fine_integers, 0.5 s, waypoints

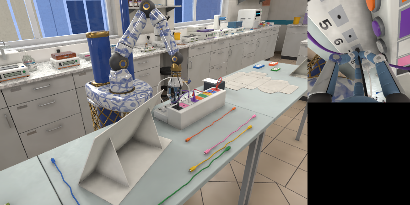R 302 212 82, 6 -14 -99, 59 -80 15, 0, tips 0 -9 144, 7 4 146, -6 3 146. Base. Camera 1070 -587 593, -70 58 -42, 65 76 -4
30215,21203,8201,28411,9305,188,6,0,-939,14448,710,435,14611,-581,262,14640,0,0,0

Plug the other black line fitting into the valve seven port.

30179,21240,8356,28421,9315,207,4661,0,-3797,14664,3235,1821,14613,-3202,1856,14637,-7,14,0
